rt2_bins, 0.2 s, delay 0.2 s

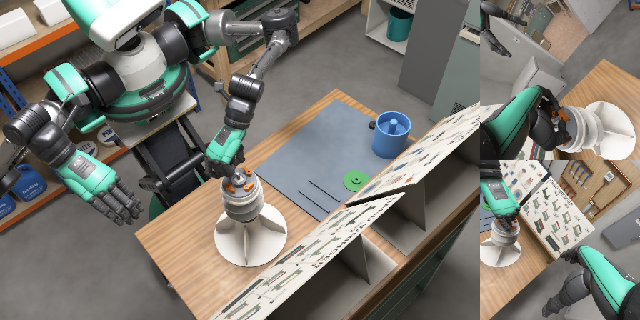R 472 -280 1275, 0 0 -100, 94 34 0, 96, tips 15 -12 123, 21 106 124, 4 106 125, -13 107 122, -28 104 102. L 502 -26 1147, 21 1 -98, 3 100 2, 11, tips 17 -28 107, 18 -64 108, 7 -44 65, -10 -42 58, -22 -41 53. Base. Camera 1040 -304 1964, -53 31 -79, 63 77 -12

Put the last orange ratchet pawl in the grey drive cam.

0 128 128 128 128 128 128 0 128 128 128 128 128 128 128 128 128 128 128 128 128 128 128 128 128 126 129 128 128 233 128 128 128 128 128 128 128 128 128 128 128 128 128 128 128 128 128 128
